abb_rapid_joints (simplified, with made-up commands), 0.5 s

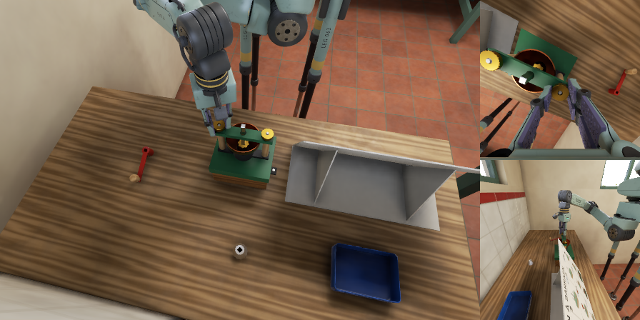R joints 82 104 -65 120 115 -104 -160, 580 -120 211, 0 0 -100, 42 -91 1, 28. Torso joints 619. Base. Camera 932 11 725, -45 -11 -89, -19 98 -2
MoveAbsJ [81.5,103.7,-65.2,119.7,114.5,-103.8,-160.3], v10, fine, tool0;
g_MoveTo 28.1;
Set_torso [618.8];
Set_base [0.0,0.0,0.0];

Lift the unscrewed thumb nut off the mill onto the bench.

MoveAbsJ [82.7,106.3,-66.2,119.5,116.1,-101.6,-150.2], v30, fine, tool0;
g_MoveTo 43.1;
Set_torso [617.8];
Set_base [-0.1,0.0,0.0];
